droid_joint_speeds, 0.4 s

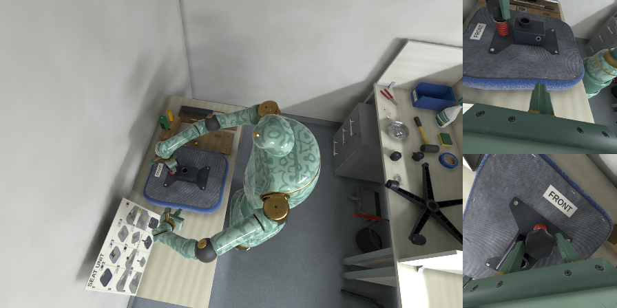R joints 67 9 -64 54 91 -108 -147, 574 -102 151, 1 1 -100, 65 -76 0, 62. L joints 86 33 -121 62 -42 72 -133, 492 160 150, -24 -70 -67, -95 33 0, 0. Torso joints 394. Base. Camera 263 524 1517, -3 -47 -88, -100 -2 4

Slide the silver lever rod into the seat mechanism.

[0.04, 0.02, -0.08, 0.00, 0.05, 0.04, 1.28, 0.62, 0.01, 0.00, 0.00, 0.01, 0.00, 0.00, 0.01, 1.00, -0.002, 0.000, 0.000, 0.000]
